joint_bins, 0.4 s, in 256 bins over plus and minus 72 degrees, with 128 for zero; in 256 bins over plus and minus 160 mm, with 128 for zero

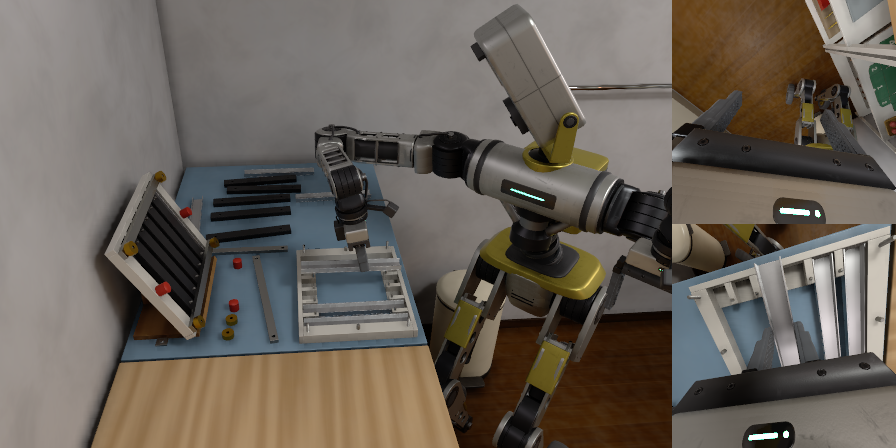R joints 79 70 -72 122 -77 98 -82, 330 -257 83, -15 14 -98, 71 70 -1, 29. L joints 125 75 -91 124 117 -111 50, 300 300 222, 0 0 -100, -7 -100 0, 110. Torso joints 326. Base. Camera 1129 361 818, -64 -56 -53, -66 75 0

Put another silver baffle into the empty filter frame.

116 119 128 123 117 122 128 0 127 129 127 130 126 130 128 255 134 128 128 128
